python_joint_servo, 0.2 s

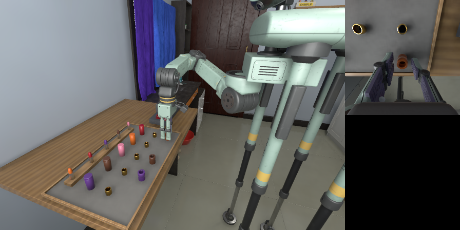R joints 53 107 -77 140 -69 85 -90, 503 105 41, 0 0 -100, -4 -100 0, 38. Torso joints 556. Base. Camera 313 681 419, 25 -87 -43, -96 -29 1
arm.servo_j([0.930, 1.871, -1.350, 2.446, -1.207, 1.479, -1.565])
arm.gripper.move(0.038)
torso.move(0.556)
base.move(0.000, 0.000, 0.000)

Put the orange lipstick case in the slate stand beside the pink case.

arm.gripper.move(0.016)
